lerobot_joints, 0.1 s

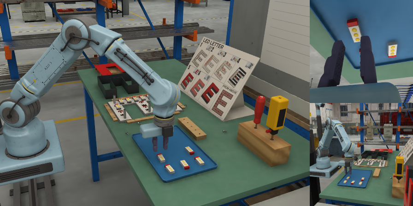R joints 34 38 -7 90 -11 61 34, 494 -351 53, 0 -1 -100, 100 -6 1, 25. Torso joints 442. Base. Camera 124 -1144 622, 35 83 -42, 92 -39 1
{"j1.pos": 34.1, "j2.pos": 37.6, "j3.pos": -7.4, "j4.pos": 90.2, "j5.pos": -10.9, "j6.pos": 60.9, "j7.pos": 33.6, "grip.pos": 34, "t1.pos": 441.6, "forward.pos": 0.0, "left.pos": 0.0, "turn_left.pos": 0.0}

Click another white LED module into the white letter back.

{"j1.pos": 34.7, "j2.pos": 39.5, "j3.pos": -7.1, "j4.pos": 91.0, "j5.pos": -9.7, "j6.pos": 57.8, "j7.pos": 33.5, "grip.pos": 34, "t1.pos": 441.6, "forward.pos": 0.0, "left.pos": 0.2, "turn_left.pos": 0.0}
